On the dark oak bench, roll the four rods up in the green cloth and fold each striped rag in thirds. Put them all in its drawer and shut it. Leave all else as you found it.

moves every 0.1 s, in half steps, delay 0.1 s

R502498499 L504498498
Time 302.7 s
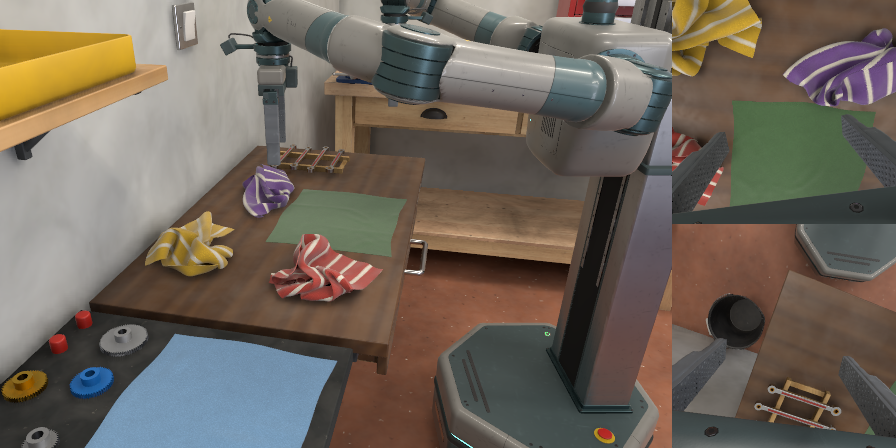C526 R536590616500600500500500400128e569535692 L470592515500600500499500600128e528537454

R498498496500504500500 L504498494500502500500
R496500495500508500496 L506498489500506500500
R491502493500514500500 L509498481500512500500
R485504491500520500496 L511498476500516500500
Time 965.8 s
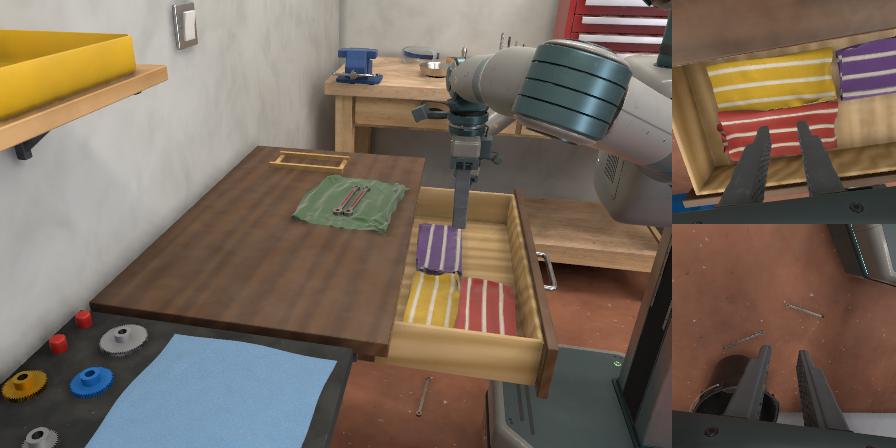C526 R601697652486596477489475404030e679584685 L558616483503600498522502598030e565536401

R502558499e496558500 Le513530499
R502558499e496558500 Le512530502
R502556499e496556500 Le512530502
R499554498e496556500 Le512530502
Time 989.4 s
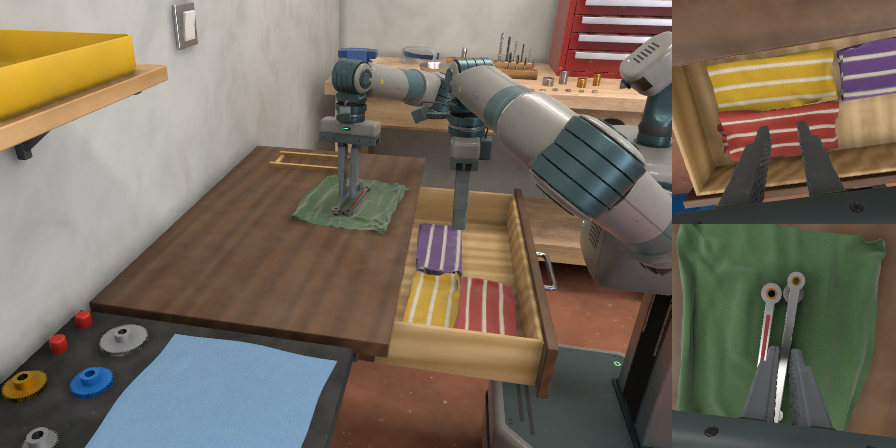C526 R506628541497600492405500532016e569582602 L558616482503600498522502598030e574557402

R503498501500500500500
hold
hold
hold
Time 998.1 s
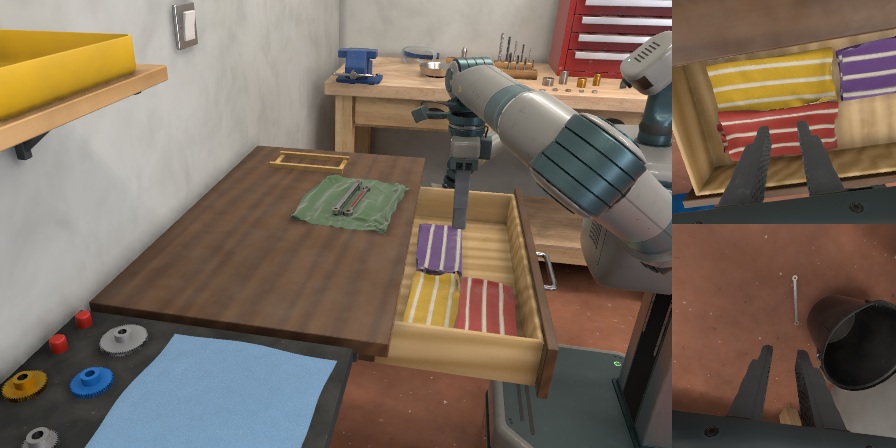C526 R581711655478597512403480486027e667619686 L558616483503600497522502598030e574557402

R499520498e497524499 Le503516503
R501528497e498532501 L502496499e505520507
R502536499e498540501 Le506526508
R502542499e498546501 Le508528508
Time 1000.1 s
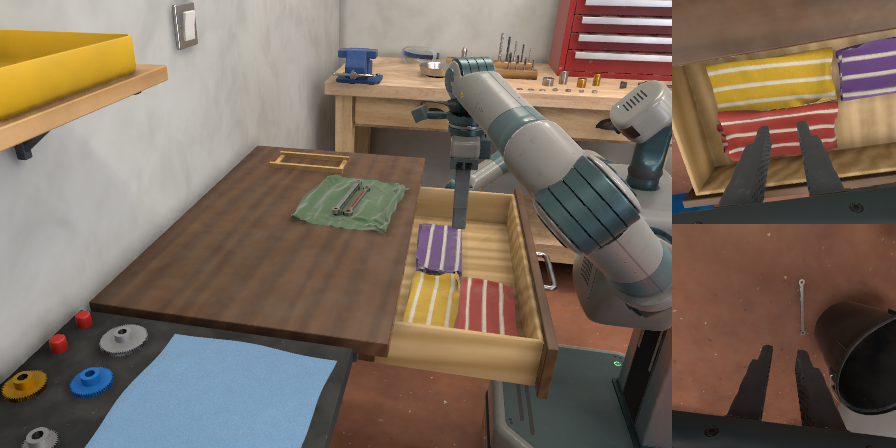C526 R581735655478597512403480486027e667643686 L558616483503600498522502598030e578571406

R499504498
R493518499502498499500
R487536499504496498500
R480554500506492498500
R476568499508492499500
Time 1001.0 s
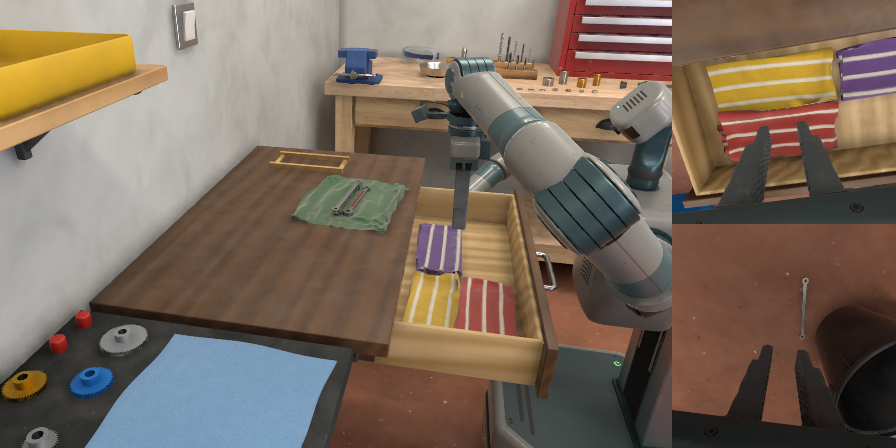C526 R575752655479596517404483478027e655649684 L558616483503600498522502598030e578571406

R460608497512488497500
R458612498512488497500
R458614498510488498500
R458614498510490498500
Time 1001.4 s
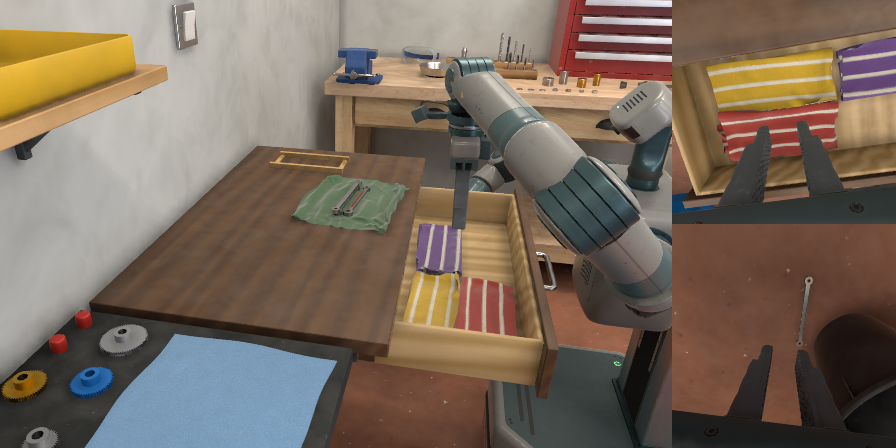C526 R568771655480596521406487470027e643658680 L558616483503600498522502598030e579571406

R458612498508490499500
R457606496507492497500
R460602497
R462598497
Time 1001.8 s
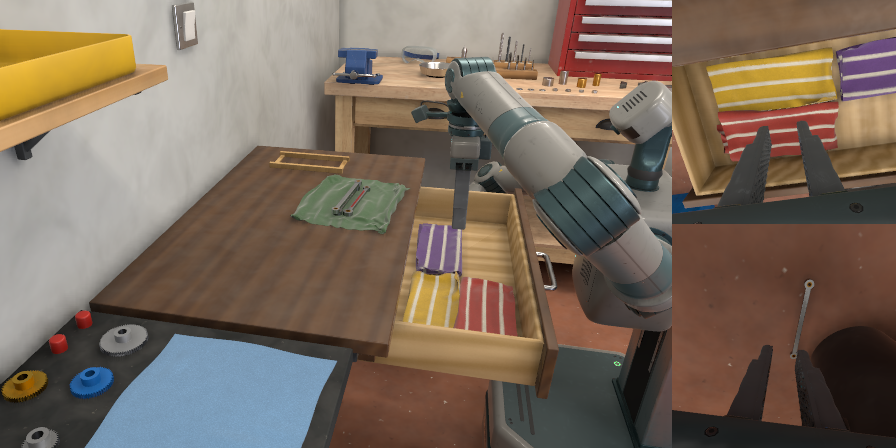C526 R560792655481595525407491464027e629672670 L558616483503600498522502598030e579571406

R462596497503498501500e448562444
R462596497e448562439
R462596497
R465588495
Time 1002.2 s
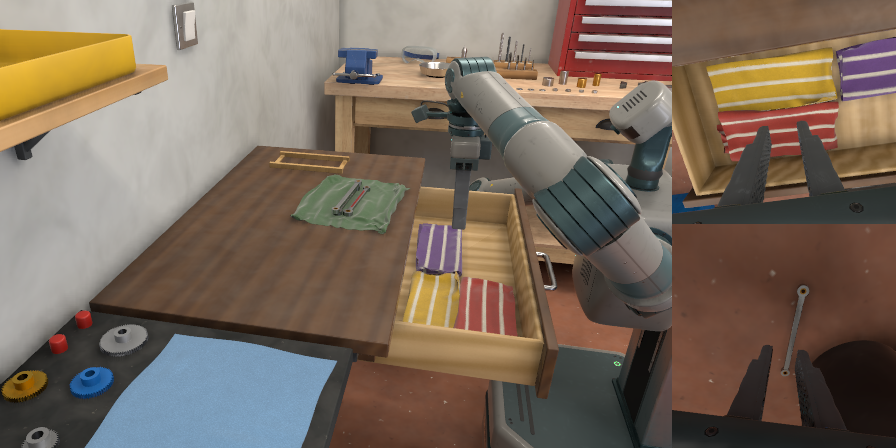C526 R554809654481595525407491464027e620683661 L558616483503600498522502598030e579571406

R470576495
R477554497
R487530499
R493512499
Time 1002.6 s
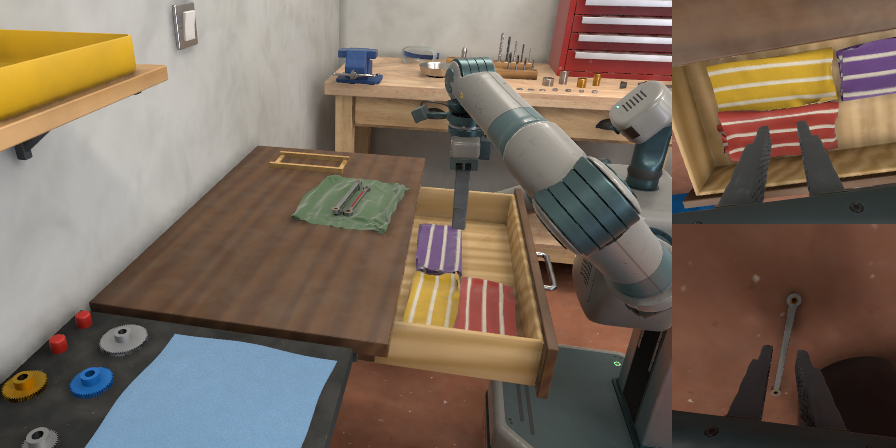C526 R549819654481595525407491463027e616691652 L558616483503600498522502598030e579571406

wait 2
R500498500
hold
R499502503
R498508505
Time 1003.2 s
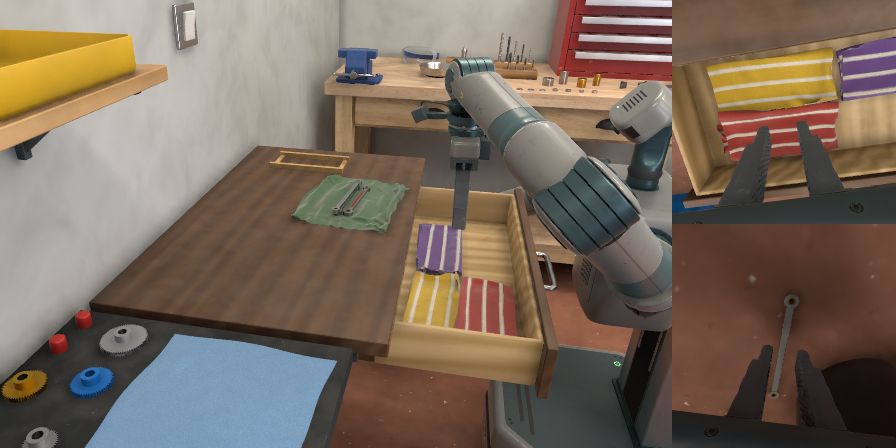C526 R549820654480595526407491463027e615691652 L558616483503600498522502598030e579571406

R496516506
R495522509499500498500
R493528509
R493530514499500498494
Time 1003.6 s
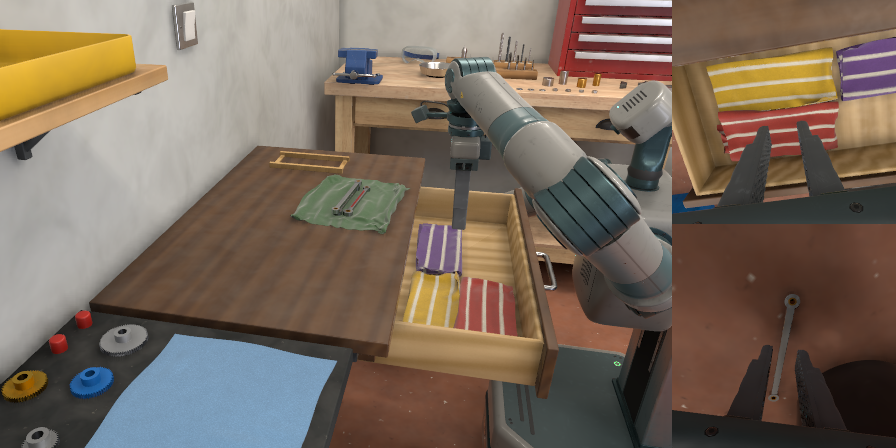C526 R548823655481595525407491463027e614694648 L558616483503600498522502598030e579571406

R492532512
R493532514
R492530512499500498500
R494528511
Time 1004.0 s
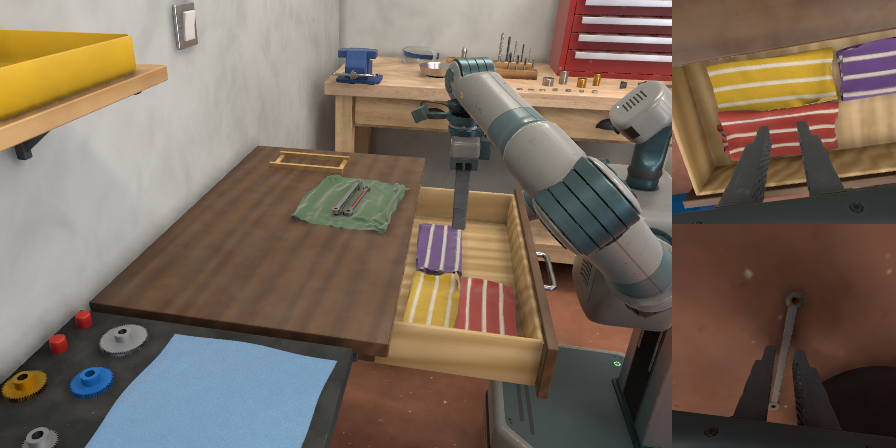C526 R547828657482595525407492463021e613697644 L558616483503600498522502598030e579571406

R494522507
R498514505
R497506503
hold
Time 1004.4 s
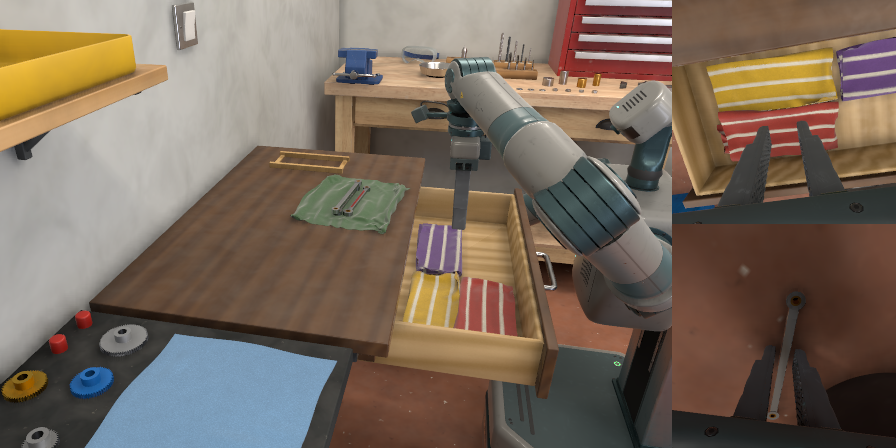C526 R546832658483595524407493464021e611701638 L558616483503600498522502598030e579571406

hold
hold
R499502503501500502493
hold
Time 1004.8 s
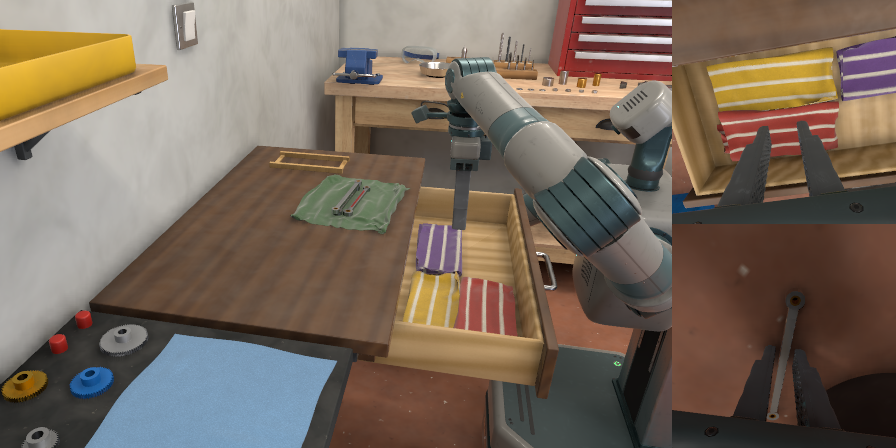C526 R546832658483596524407493464021e611702638 L558616483503600498522502598030e579571406

hold
hold
R498502501501500502494
hold
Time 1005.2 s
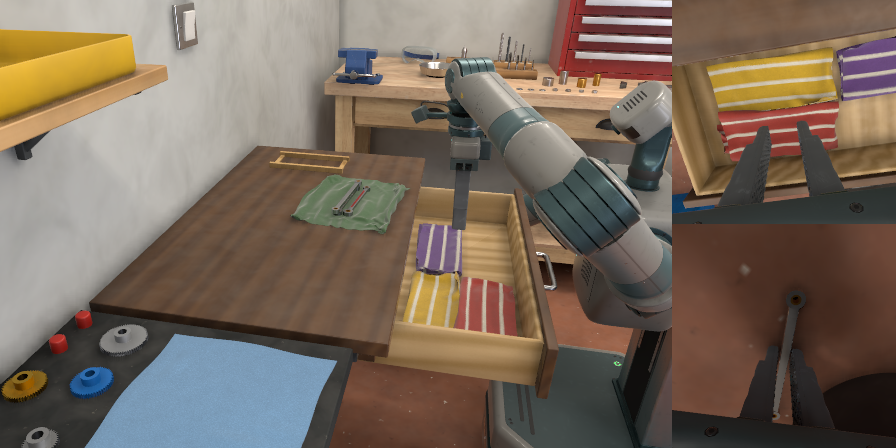C526 R547832658483596524407493464010e611702638 L558616483503600498522502598030e578571406

hold
R502502499501500502495
R502502499501500502495
R502502499501500502495
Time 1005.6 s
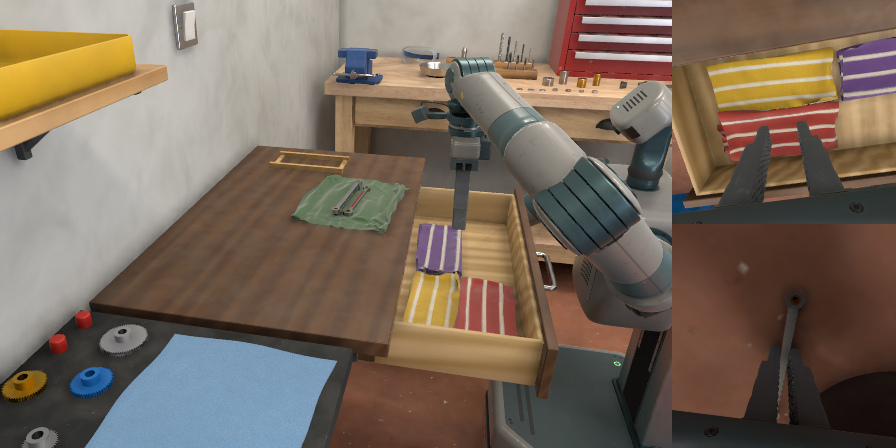C526 R546832659483595525407493464010e611702638 L558616483503600498522502598030e578571406

hold
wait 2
R501500497
R501496497
R504490494
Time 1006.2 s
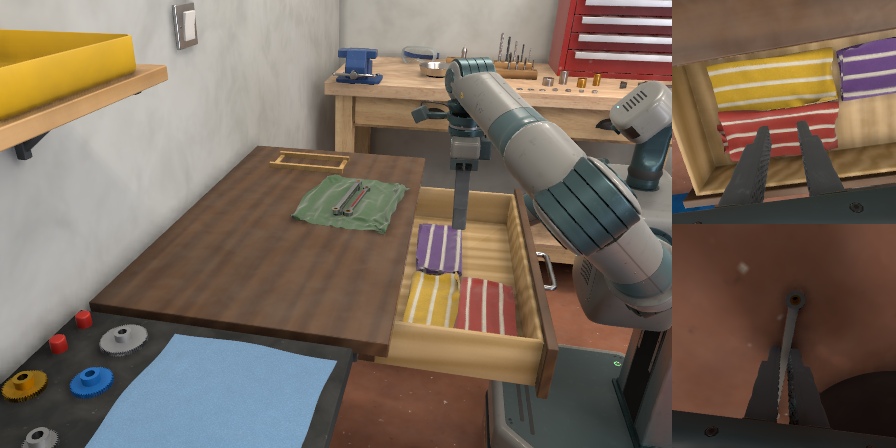C526 R546832659482595525407492464010e611702638 L558616483503600498522502598030e578571406

R506478493
R508464492
R509456490
R512456486
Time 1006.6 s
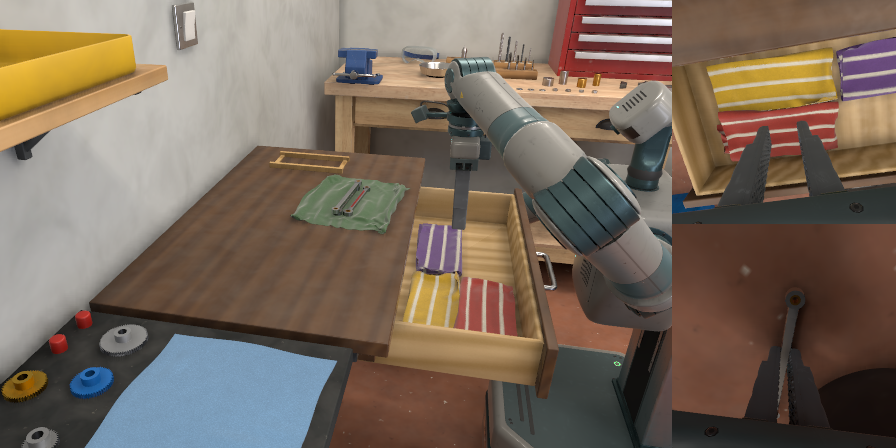C526 R547829657482595525407492464010e612699642 L558616483503600498522502598030e579571406

R510460487
R507466491
R506476493
hold
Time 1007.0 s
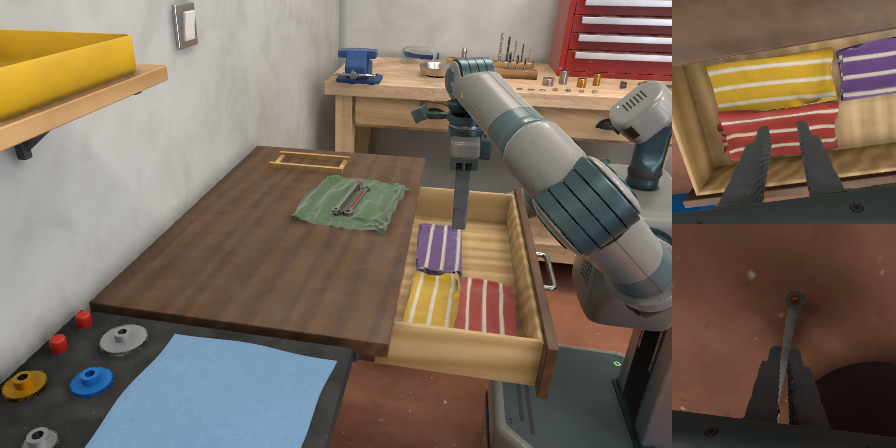C526 R548823656482595525407492464010e614694648 L558616483503600498522502598030e579571406

hold
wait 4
R501498502
hold
hold
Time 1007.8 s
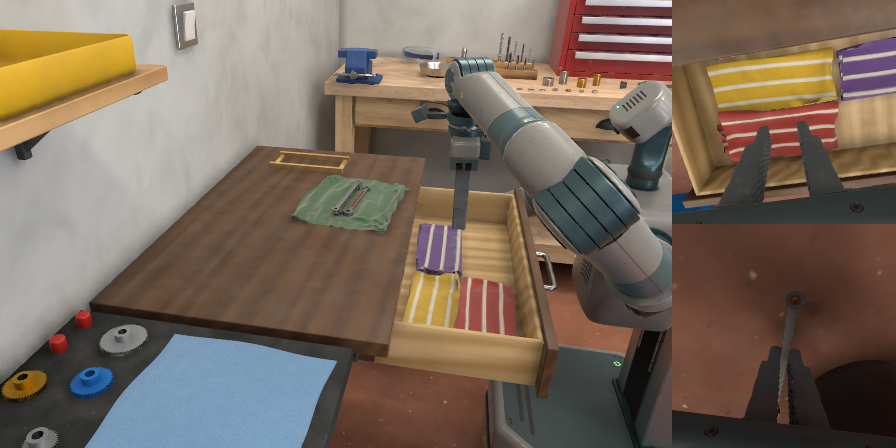C526 R549822655482595525407492464010e614693649 L558616483503600498522502598030e579571406

R500498500
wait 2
R510486498
R520472496
R535456496
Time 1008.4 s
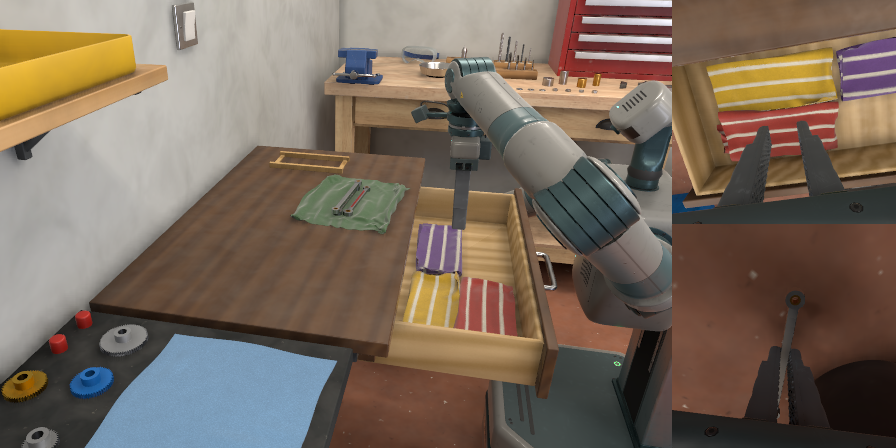C526 R549822655482595525407492464010e614693650 L558616483503600498522502598030e579571406

R546444491
R554434490
R556426489
R555422492
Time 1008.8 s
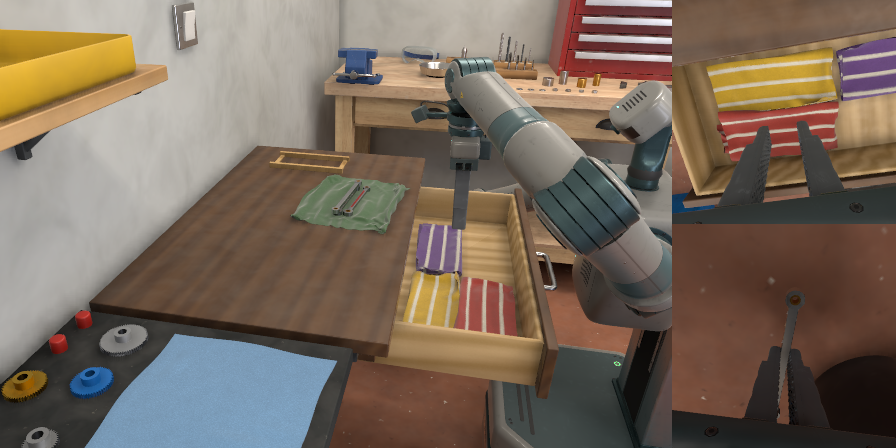C526 R557813654482595525407492464010e622684661 L558616483503600498522502598030e579571406

R552420494
R548416495e540442548
R542412497497502499500
R541404500497504499500
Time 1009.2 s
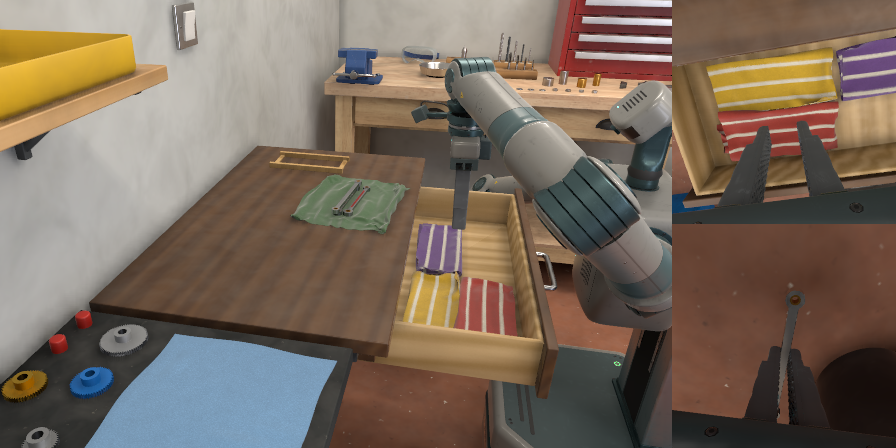C526 R564801653482595525407492464010e628677668 L558616483503600498522502598030e579571406

R540398503497508499500
R539390505496510500500
R537384506496512500500
R536380509496514500500
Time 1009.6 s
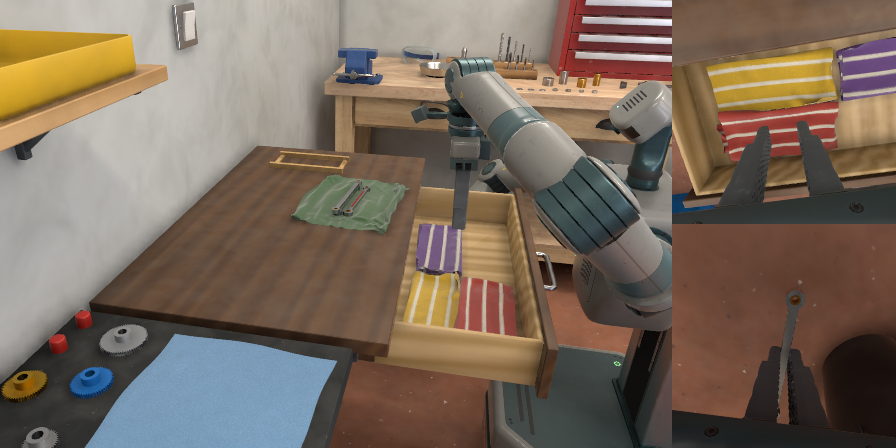C526 R571785653483596524406491467010e636667675 L558616483503600497522502598030e578571406

R536378509496514500500
R534378509496514500500
R534380509496516500500
R532386510496516500500e554442521
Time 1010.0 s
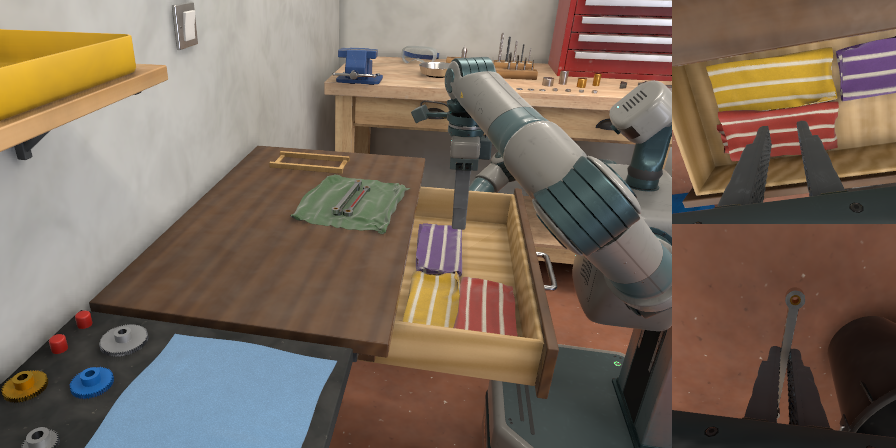C526 R578763655485596522403490476010e650654682 L558616483503600497522502598030e578571406

R530392509496514500500
R525402509496514502500
R523412508496512502500
R520426507498510501500
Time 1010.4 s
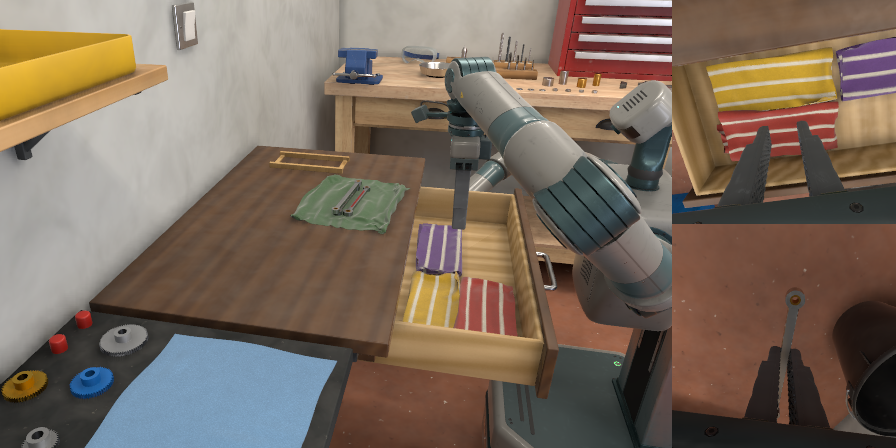C526 R582745657486597521402489484010e658646685 L558616483503600497522502598030e578571406

R518440506497508499500
R512462502
hold
hold
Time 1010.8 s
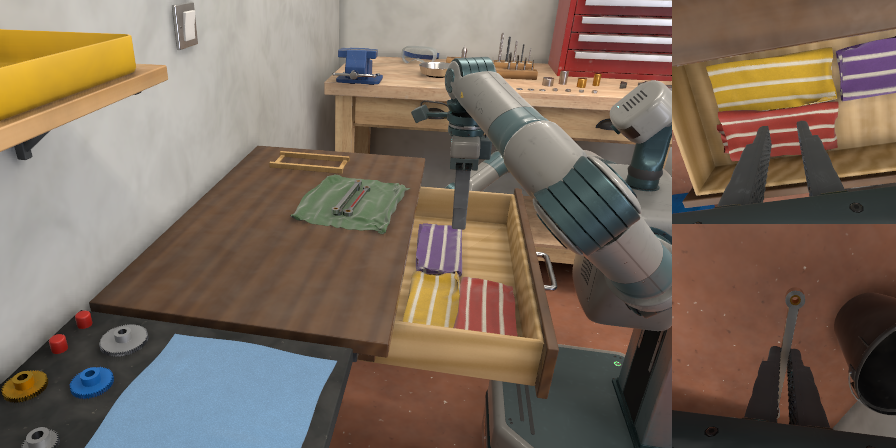C526 R585737658487597520401489489010e662644685 L558616483503600497522502598030e578571406

R500496500
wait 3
R502494499
R502490499
R502486499e497488499 Le497494499
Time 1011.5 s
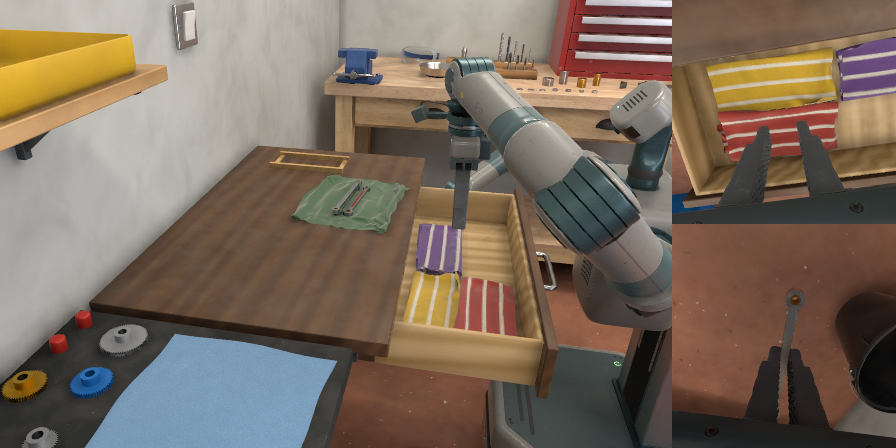C526 R585736658487597520401489489010e663643685 L558616483503600497522502598030e578571406

R499484498e494480500 L501500497
R499480498e496478500 Le494488496
R499476498e497478499 Le494488496
R502472499e500476500 Le494486496
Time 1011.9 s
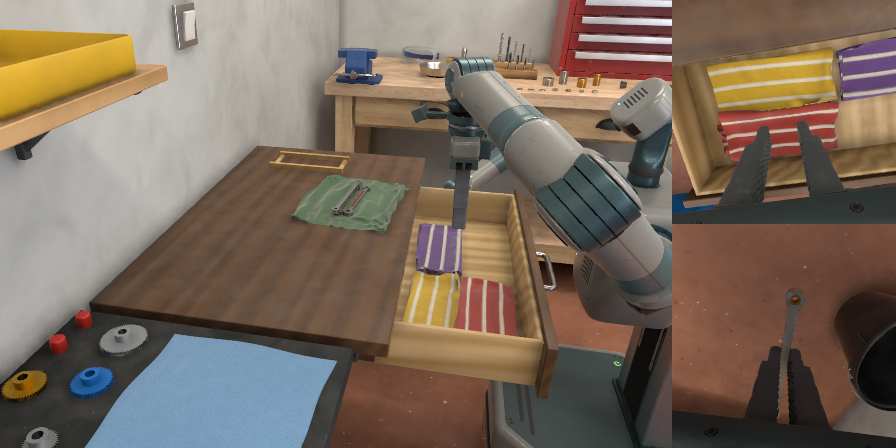C526 R585734658487597520401489489010e662640685 L558616483503600497522502598030e578569405

R500468500e498472501 Le494484496
R500464500e498468501 Le491482495
R500462500e497464499 L502500499e491478495
R502460499e497462499 L502500499e489476494
